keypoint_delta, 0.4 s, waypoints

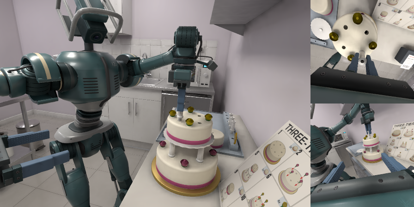R -211 200 316, 69 9 72, 72 0 -69, 110. L 90 174 528, 0 100 0, -22 0 -97, 21. Base. Camera 438, 1 30 95, 100 -4 0

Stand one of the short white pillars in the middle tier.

R500500500 L500514500501500506499500494 B500500500
